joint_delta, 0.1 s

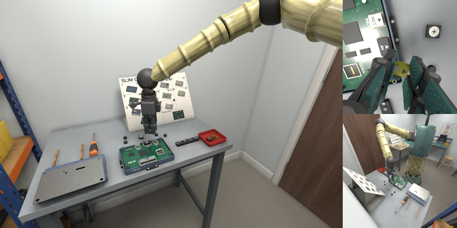R joints 116 40 39 94 110 58 3, 796 -314 88, 0 -1 -100, 58 -81 1, 21. Torso joints 665. Base. Camera 329 110 472, 57 -70 -44, -77 -63 1

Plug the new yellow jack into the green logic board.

R496536508532466507297479 B500500500
